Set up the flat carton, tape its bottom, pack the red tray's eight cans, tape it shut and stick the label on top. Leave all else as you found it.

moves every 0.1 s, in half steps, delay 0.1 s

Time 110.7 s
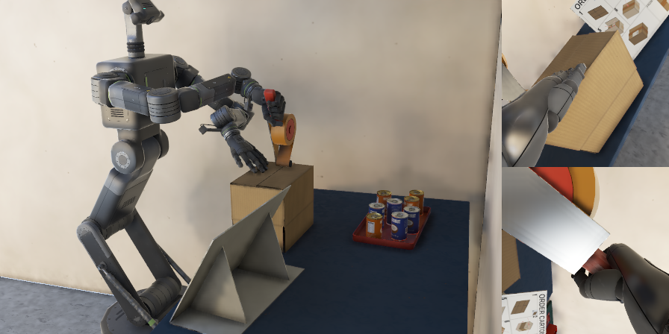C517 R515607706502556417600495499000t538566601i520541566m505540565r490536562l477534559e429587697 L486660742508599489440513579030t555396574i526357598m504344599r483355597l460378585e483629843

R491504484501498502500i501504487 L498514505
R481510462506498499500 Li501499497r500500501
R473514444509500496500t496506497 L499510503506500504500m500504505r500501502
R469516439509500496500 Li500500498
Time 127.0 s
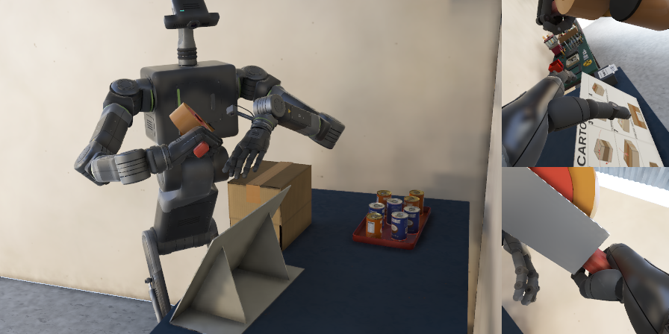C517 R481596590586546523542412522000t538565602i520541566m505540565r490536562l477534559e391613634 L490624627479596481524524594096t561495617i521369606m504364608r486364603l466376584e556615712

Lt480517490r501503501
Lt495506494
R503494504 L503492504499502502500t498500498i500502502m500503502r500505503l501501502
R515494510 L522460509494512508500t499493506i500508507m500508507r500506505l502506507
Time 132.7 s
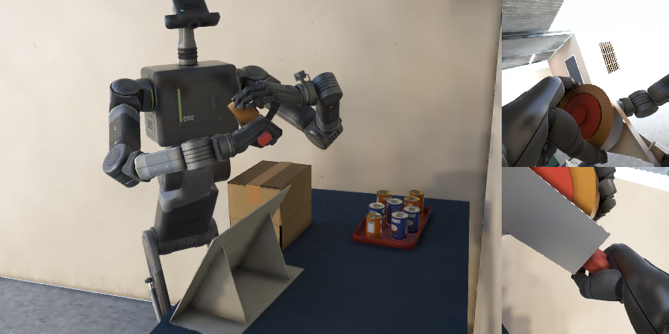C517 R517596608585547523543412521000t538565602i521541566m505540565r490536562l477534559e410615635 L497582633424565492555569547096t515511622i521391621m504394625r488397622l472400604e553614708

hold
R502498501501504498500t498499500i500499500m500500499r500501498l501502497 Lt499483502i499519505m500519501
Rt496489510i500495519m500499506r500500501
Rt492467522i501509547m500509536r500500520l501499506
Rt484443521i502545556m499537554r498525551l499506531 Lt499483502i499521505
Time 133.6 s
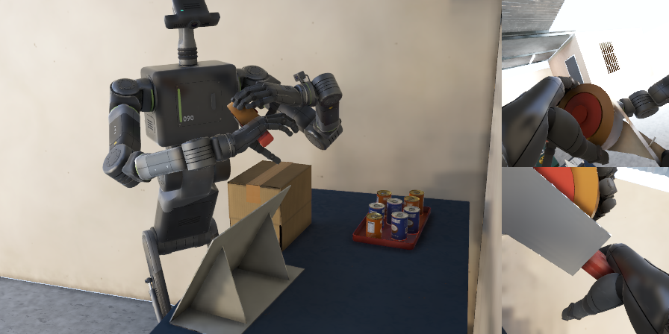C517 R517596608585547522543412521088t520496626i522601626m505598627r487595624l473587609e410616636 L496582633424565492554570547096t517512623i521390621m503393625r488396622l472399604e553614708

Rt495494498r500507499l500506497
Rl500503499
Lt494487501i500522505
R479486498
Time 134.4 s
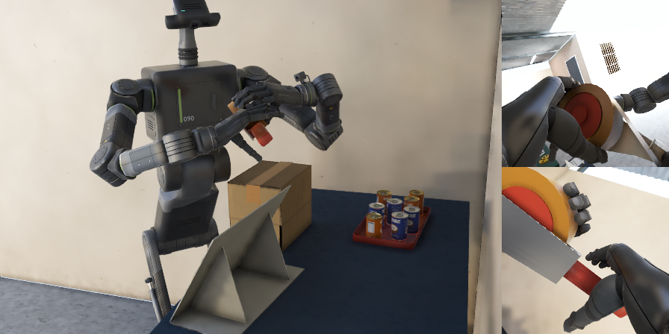C517 R504589604586547522543412520096t514488623i521606624m504606625r488607622l472604602e401614634 L496582633424564492554570547096t516510623i522391621m505394625r488396622l472399604e553614708

R405466488513500500500e435494501 L530506508510480494500
R430496501522500500500 L556514513519466489500
R449518512529502501500 L579522517526452484500t497487501i499523505m500521501
R460528518533504501500e459544529 L588524517530446481500
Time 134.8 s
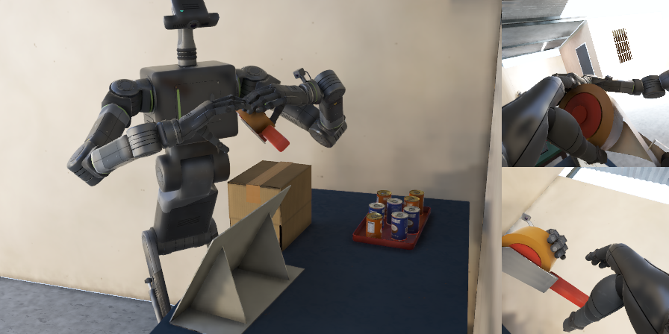C517 R486584602586544526543410511096t515488623i521606624m504606625r488607622l472605602e387613634 L503585634429569486549562561096t515511623i522391621m505394625r488396622l472399604e558614713

R461534521538504501500e465552534 L589524518530444479500
R459534520538502501500e468554538 L589524515532444480500
R458536517538502501500e465548538 L589528515533442479500
R458536517536504500500e462542539 L587532514533442479500
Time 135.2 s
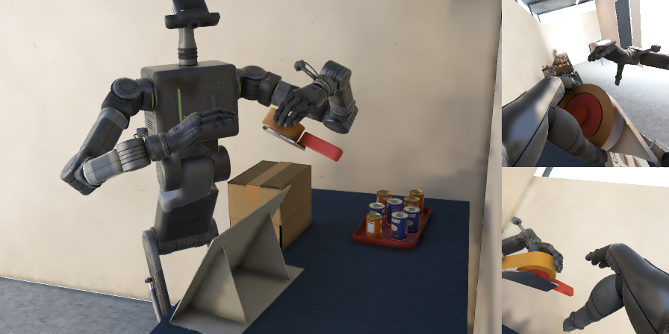C517 R478590605586537534544411487096t515488623i521606624m504606625r488607622l472605602e378622640 L522591636447582479526540588096t516510623i521392621m504394625r488396622l472399604e569607728

R458536517536504500500e463540542 L587532514530442479500t497486501i499522505
R457536519538502501500e466542546 L588536513532442480500
R459536520538502501500e470542546 L588538513532442480500
R459536520536502500500e468536546 L589542511533444479500
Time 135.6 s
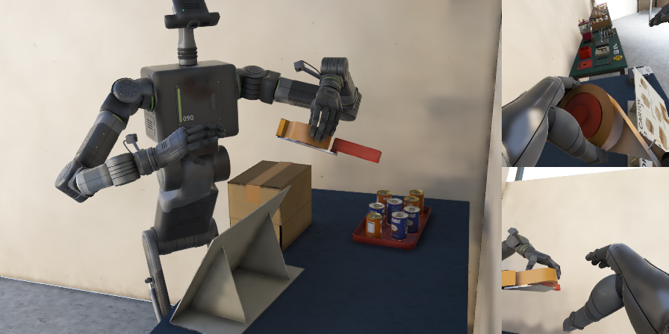C517 R470597609587528541543417464096t515488623i521606624m504606625r488607622l472605602e371630649 L540600639467592481492517598096t516510623i521392621m504394625r488396622l472399604e574599737

R460536518536504500500e465530547 L587546510531444478500
R460534518536504500500e467528548 L582552510530446479500
R462532519533502501500e470524546 L572560507527452482500
R464530518531502500500e474522543 L565570504525460486500
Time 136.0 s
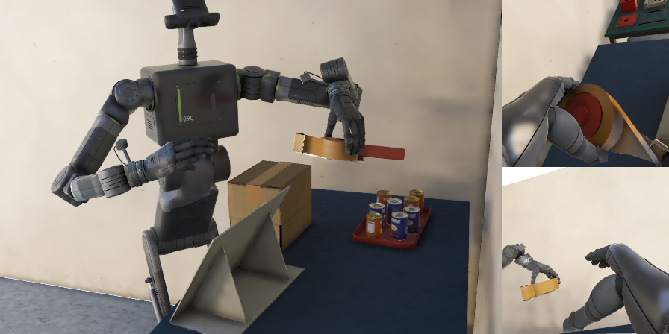C517 R462605612588518544542429444096t515488623i521606624m504606625r488607622l472605602e364637659 L558610641485599492457501590096t516510623i521392621m504394625r488396622l472399604e575595737

R468526515527502500500e479520541 L554582500520468488500
R471524512524502501500e485518539 L544596497516474490500
R474520512522502500500e484512532 L533608496511482492500
R479516512521500499500 L521616493504490496500
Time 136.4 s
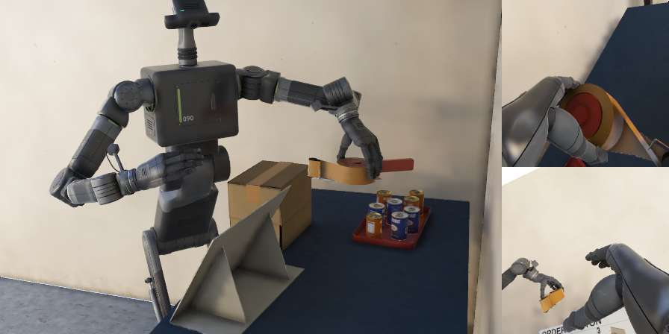C517 R456610615589510545542441431096t515488623i521606624m504606625r488607622l472605602e359641667 L569628641493600503438493578096t516510623i521392621m504394625r488396622l472399604e574598734

R479516512516500499500 L513626491
R481514511515500501500 L509630491501500498500
R482516509515502501500 L509634491
R482514509515502501500e490506524 L508634488
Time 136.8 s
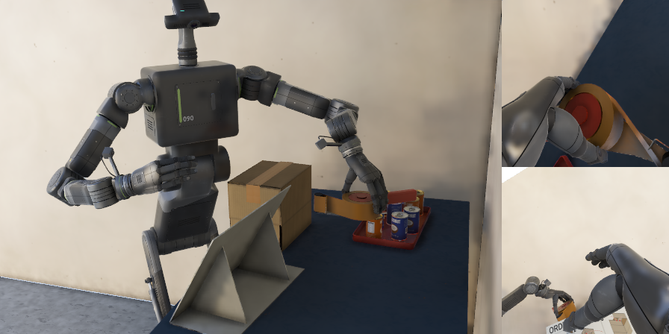C517 R452613617589505545541450424096t515488623i521606624m504606625r488607622l472605602e355642672 L572654639494600505436493577096t516510623i521392621m505394625r488396622l472399604e571608734

R481512511515502501500e495510527 L508632488
R484510510512500499500 L506606492
R490506506507500499500 L504558497
hold
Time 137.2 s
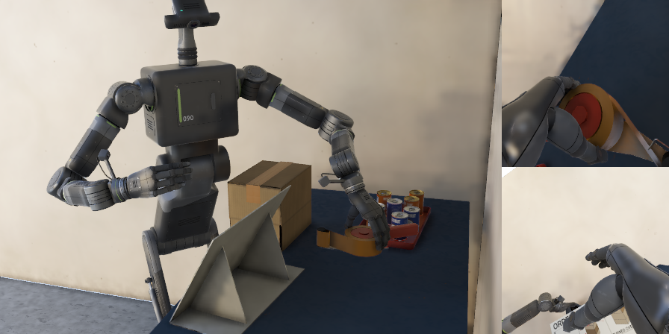C517 R449616618590500545540457419096t515488623i521606624m504606625r488607622l472605602e353643677 L574678637494600505436492577096t516510623i521392621m505394625r488396622l472399604e566618732

hold
L497494501
hold
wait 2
L498494499
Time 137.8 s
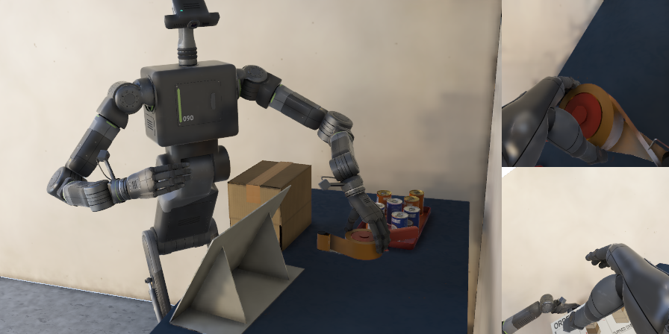C517 R449616618589500545540458419096t515488623i521606624m504606625r488607622l472605602e353643678 L574679637494600504436493577096t516510623i521392621m505394625r488396622l472399604e566619732

hold
hold
hold
L501536503499498497500
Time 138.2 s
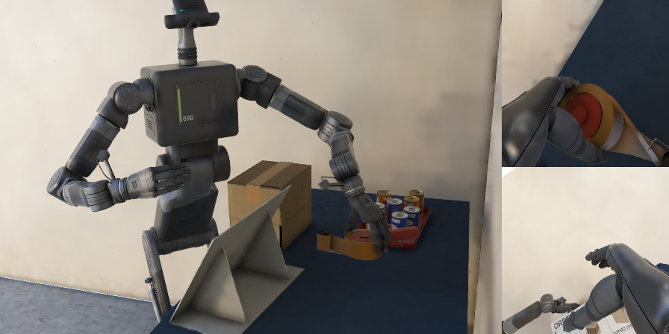C517 R449616618589500545540458419096t515488623i521606624m504606625r488607622l472605602e353643678 L574679636494600504436493577096t516510623i521392621m505394625r488396622l472399604e566619732

L503574504500496496500
L500584504
L502558501500498496500e484518487
L499538502
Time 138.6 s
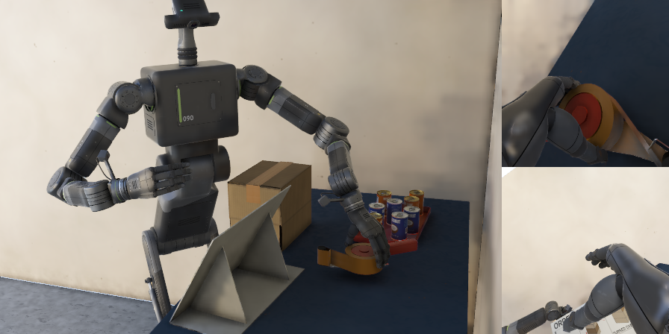C517 R449616618589500545540458419096t515488623i521606624m504606625r488607622l472605602e353643678 L574692636496600505435494576096t516510623i521392621m505394625r488396622l472399604e562623731

L498528504
L498514504
hold
hold
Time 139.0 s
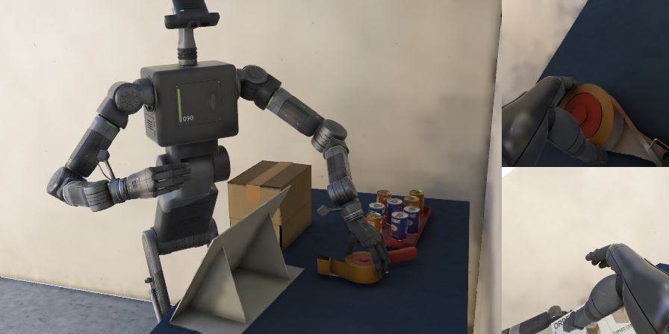C517 R449616618589500545540458419096t515488623i521606624m504606625r488607622l472605602e353643678 L574698637497600504434495575096t516510623i521392621m505394625r488396622l472399604e560625729

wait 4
L501494503
hold
hold
hold
Lt501488503i500517505m501515502
Lt498496501i500506502m500505501l500499500
Lt499500500i499500500m500499500
Lt499499500i500499499m499498499r500498500
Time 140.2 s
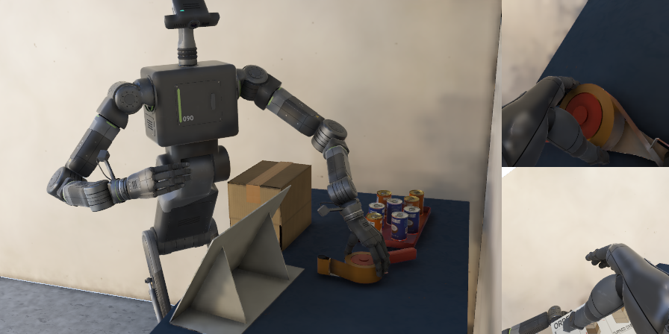C517 R449616618589500545540458419096t515488623i521606624m504606625r488607622l472605602e353643678 L574697637497600504434495575096t518513622i522391621m505394626r488396622l472399604e561625730

Lt499500500i500500499m499499499r500497500l500498499
Lt499501500i500499499m500498498r500497500l500498499
Lt499504499i500494496m500495497r500494498l500495497
Lt499512494i500486491m500490494r500492495l500490493
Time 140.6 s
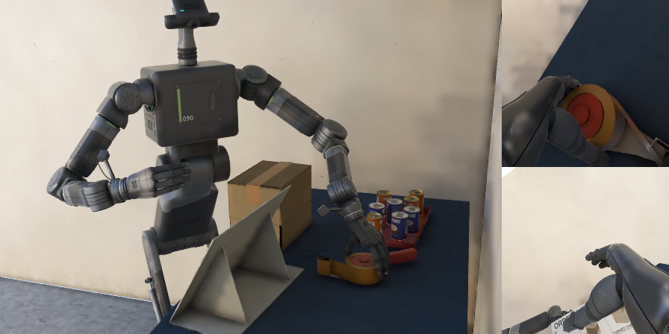C517 R449616618589500545540458419096t515488623i521606624m504606625r488607622l472605602e353643678 L574697637497600504434495575096t516513622i521389619m505391624r488393622l472397603e561625729

Lt497511494i500487492r500492495
Lt499506495i500493495m499496497r500493496l500493495
L499490502t500501499i500499500l500496497
L499446502t501499500i500502502
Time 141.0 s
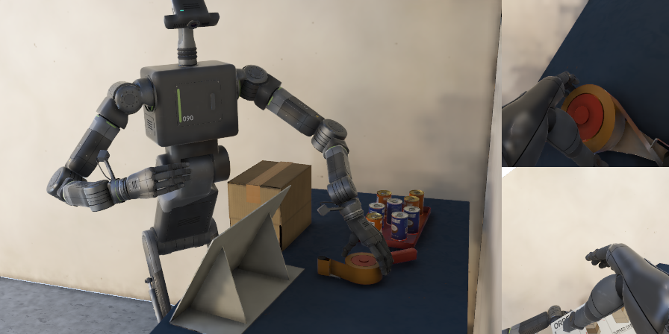C517 R449616618589500545540458419096t515488623i521606624m504606625r488607622l472605602e353643678 L575697637497600504434495575096t514524616i521375611m504382618r488384616l472388596e561625729

L499394502i500503503
L498362504i500504503
L494358508i500504503e536444513
L493356510i500504503
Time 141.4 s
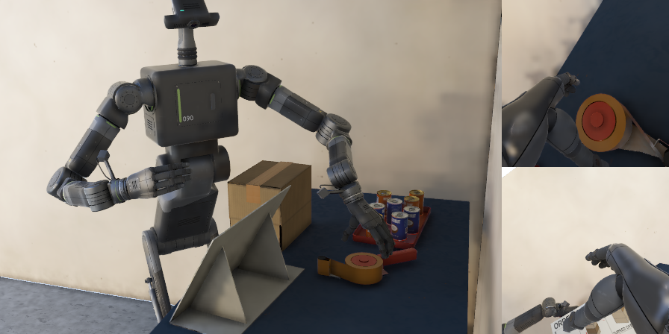C517 R449616618589500545540458419096t515488623i521606624m504606625r488607622l472605602e353643678 L574681637498600504434495575096t515524616i521378614m504382618r488382615l472386595e565620732

L489358513i500504503
L489360513
L489360513
L488358514e516442495
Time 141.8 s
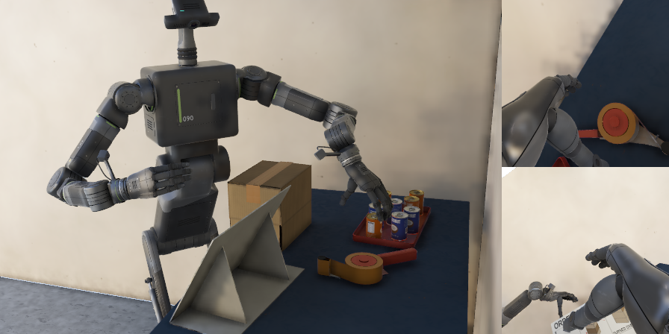C517 R449616618589500545540458419096t515488623i521606624m504606625r488607622l472605602e353644678 L572653639498600504434495575096t515523617i521383617m504382618r488382615l472386595e571609734

L488360514e513440488
L488358514e509436482
L489366513
L491412509
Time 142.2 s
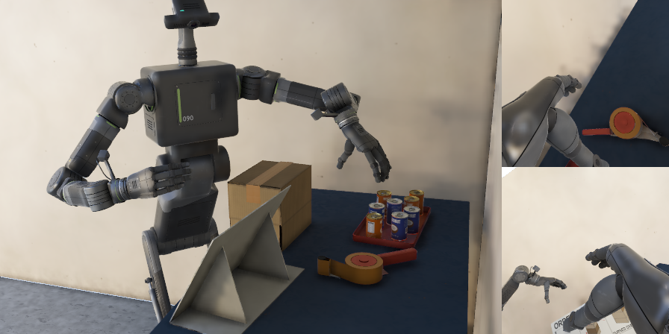C517 R449616618589500545540458419096t515488623i521606624m504606625r488607622l472605602e353644678 L571626641498600504434495575096t515523616i521383618m504382618r488382615l472386595e573598732

L496464504
L499496502
hold
hold
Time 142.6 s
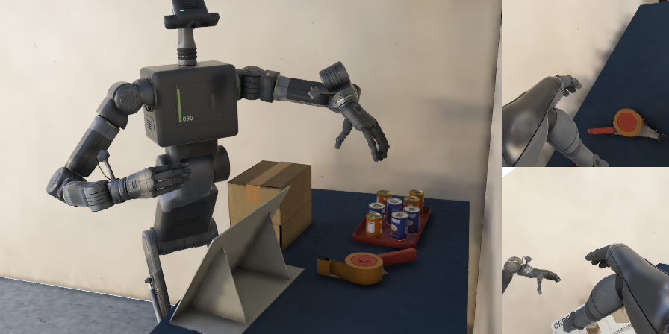C517 R449616618589500545540458419096t515488623i521606624m504606625r488607622l472605602e353644678 L569614642497600505434495575096t515523616i521383618m504382618r488382615l472386595e573593730

hold
hold
L499502502
hold
hold
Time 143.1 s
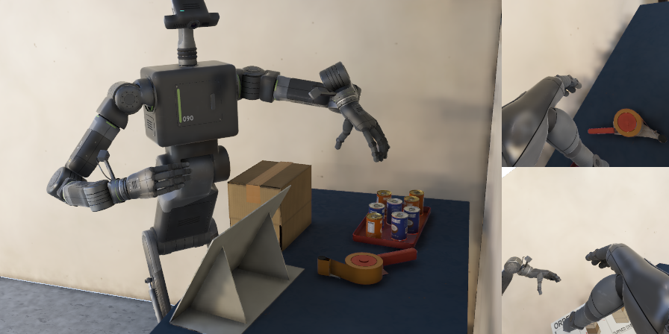C517 R449616618589500545540458419096t515488623i521606624m504606625r488607622l472605602e353644678 L569615642497600505434495575096t515523616i521383618m504382618r488382615l472386595e573593730

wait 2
Lt500499501i500501501m500501501r500502500
Lt502496503i501505503m501504502r500523504l500508506
Lt503493505i502508506m502508505r500561491l503538512
Lt502490505i502509505m502509505r502570463l506567493
Lt498492504i501507504m502507505r503546452l506563462
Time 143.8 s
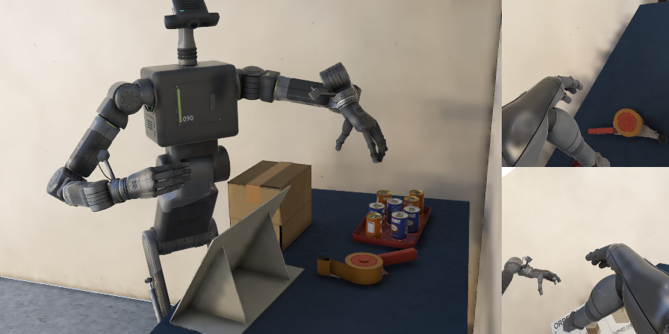C517 R449616618589500545540458419096t515488623i521606624m504606625r488607622l472605602e353644678 L569615642497600505434495575096t517520619i522388621m505386621r487413618l473400604e573594730

Li501503502r502516467l503532455
Lm500502501l502506472
Lr500501493l501500493
Ll500500497
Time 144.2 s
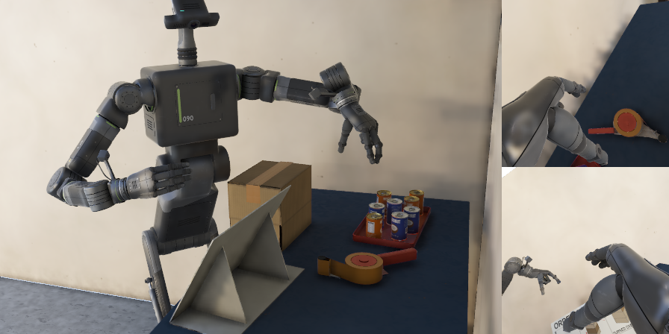C517 R449616618589500545540458419096t515488623i521606624m504606625r488607622l472605602e353644678 L569615642497600505434495575096t515512623i524395624m507393626r490460572l478461563e573594730

Lr500499496l500500498 B497499506
B493497517
B487494530
L496494507 B482492541
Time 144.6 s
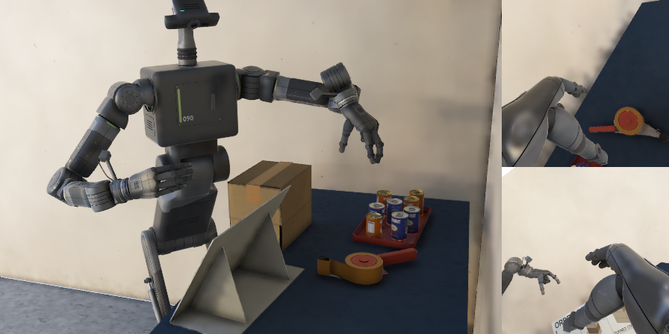C517 R451616618589500546542458420096t515488623i521606624m504606625r488607622l472605602e353644677 L571615645497600505433495574096t515512623i524396625m506394625r490460566l479461560e572594734

B478489552
B474487561
B471485569
B469484575
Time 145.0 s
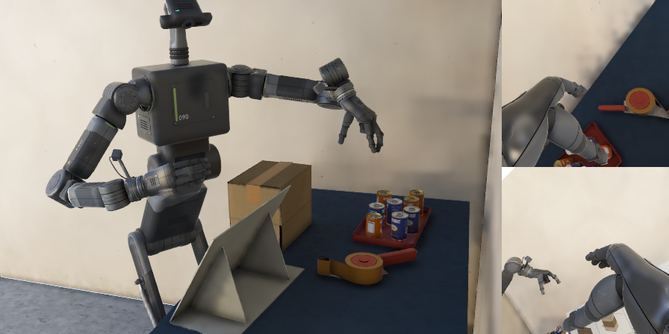C517 R460616627581500559553458427096t515488623i521606624m504606625r488607622l472605602e355644670 L575615670497600504423495564096t515512623i524396625m506394625r490460566l479461560e564594758

B468483579
B467483579
B467483579
B468484576
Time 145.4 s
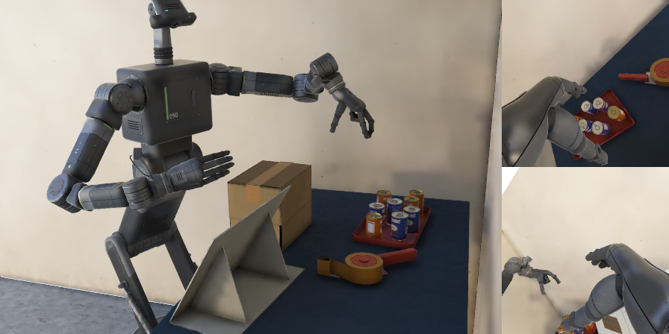C517 R472616641565500576568458441096t515488623i521606624m504606625r488607622l472605602e360644659 L574615709496600503411495544096t515512623i524396625m506394625r490460566l479461560e543594792

B470485572
B472486567
B476488558
B480490548
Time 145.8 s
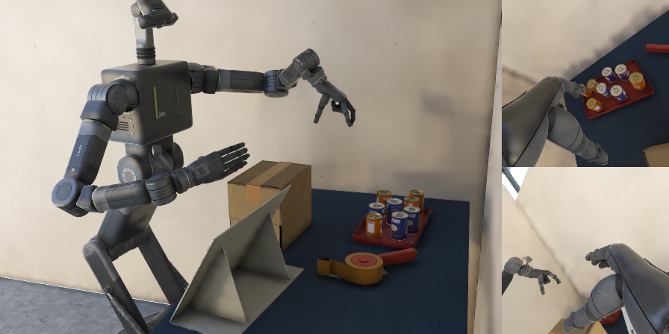C517 R479616657548500588579458457096t515488623i521606624m504606625r488607622l472605602e367644651 L564615745495600502403495524096t515512623i524396625m506394625r490460566l479461560e517594820

B484492537
B489495526
B494498514
hold
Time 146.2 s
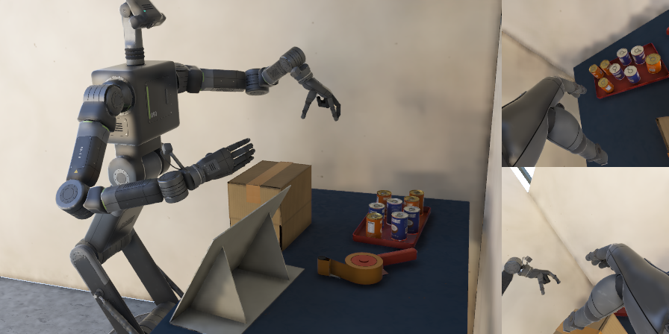C517 R482616665537500593584457466096t515488623i521606624m504606625r488607622l472605602e371644647 L556615763495600502401495513096t515512623i524396625m506394625r490460566l479461560e501594832

hold
hold
hold
hold
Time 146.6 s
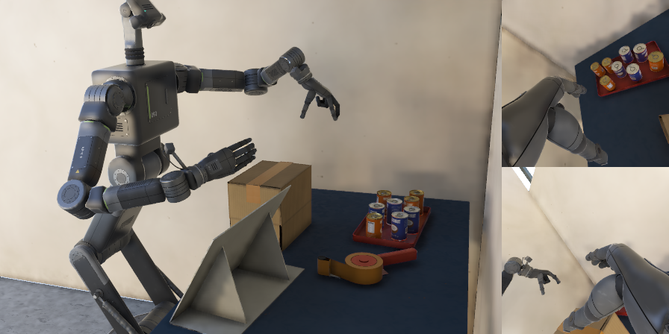C517 R483616666537500593584458467096t515488623i521606624m504606625r488607622l472605602e371644647 L556615765495600502401495512096t515512623i524396625m506394625r490460566l479461560e500594833

hold
hold
hold
hold
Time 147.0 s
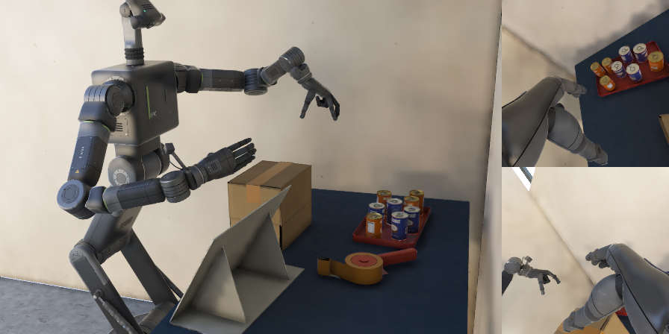C517 R482616666537500593584458467096t515488623i521606624m504606625r488607622l472605602e371644647 L556615765495600502401495512096t515512623i524396625m506394625r490460566l479461560e500594833

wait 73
R501510508499502496500t500509501i500497501m500496500r500496500l500497502 L484512504477512496500t500492502i500504501m500504500
R504524516496502491500t500510501i500491501m500491500r500490500l500493504 L471526507452524493500t500491501i500510501m500509500
R505532524496504489500t500509501i500489501m500488500r500489500l500491505 L461536515439528492500i500510500m500512500
R506532526493504488500t499507500i500495500m500495500r500490499l500495502 L460536513436530491500t500496500i500507499m500510500
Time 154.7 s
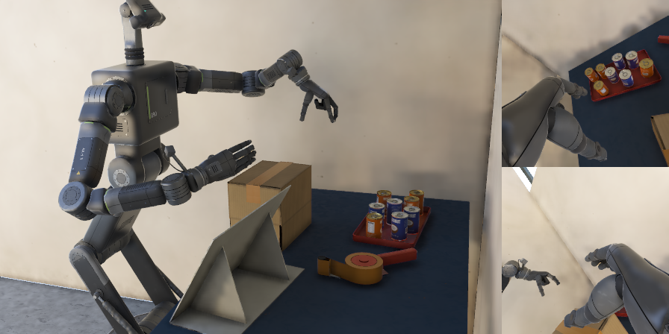C517 R483618667538500593583455466091t516495624i521601626m504602625r488602622l472601604e372646649 L554618764497599488402499520090t515505625i524402627m506398625r490460566l479461560e496598841

R507532523494504490500i500496500m500495500r500496500l500497502 L461536509436530491500t500496500i500500499m500505500
R507532519496504489500t500505501i500498500m500499500r500498500l500498501 L462536506436532491500t500495501i500499500
R506530515496504491500t501513501i500493501m500495500 L465532505442528490500t500485501i500505501m500506500r500500498l500499498
R505528513496504491500t500499500i500498500m500498500 L470532505445526491500t500499500i500501500m500501500r500501500l500499500
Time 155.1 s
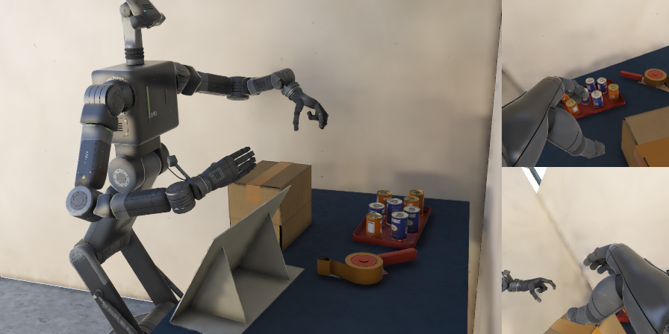C517 R485625672540500592578448466076t515502624i521593626m504594625r488593622l472595607e374651656 L546624764495586449409517537077t515500625i524407626m506407625r490460566l479461560e480604860

R505528513496502491500 L474532504450524492500t500493500i500504500m500505500r500500499l500500499e451556517
R506528515496502491500i500502499 L475534503450522492500t500506499i500498499m500497500r500500501l500500501e446606489
R506528515496502491500 L473536502450522492500e442640461
R507530517494504491500 L471540503447524491500m500497500e441650433
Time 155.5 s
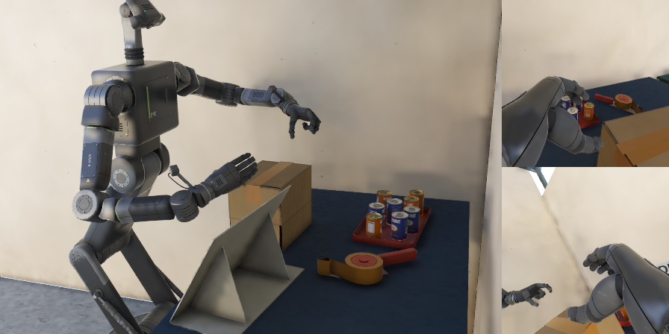C517 R486631675542500591574442466074t515502624i521591626m504591625r488593622l472594608e377655663 L540630764489564424417536542067t515493625i524411626m506411625r490460565l478461559e469614864

R507538517496504491500 L470548501445528491500e448642411
R507546517496504489500 L469552497445528491500e462618399
R508554516496502489500 L471560492449526490500e478590399
R508566516494502491500 L474572489458520491500e491562407
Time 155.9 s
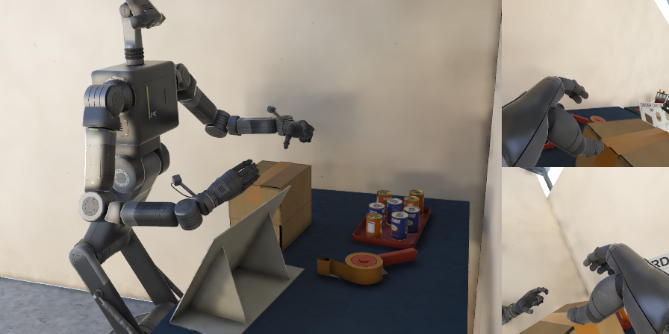C517 R487638678544500590569436466075t515502624i521592625m504592625r488593622l472594608e379659669 L534638764477533408427556539075t515498624i524408625m506408625r490460566l478461560e459642849

R509582518497502493500 L478586487467516492500e503542415
R509604518498502494500 L483604483480510493500e511528423
R508614516498500494500 L486614482491506495500e519518433
R504580511 L490580487499502496500e516508457
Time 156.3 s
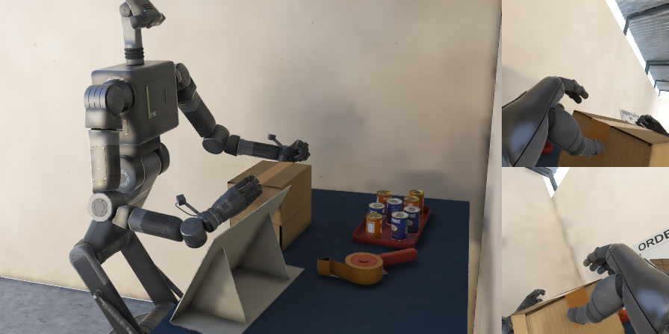C517 R489654682546499589564431466075t515501624i521592625m504592625r488593622l472594608e385661677 L530654762468512406434569531075t515498624i524408625m506408625r490460566l478461560e458651831

L496532495
R498502501 L500502500
hold
hold
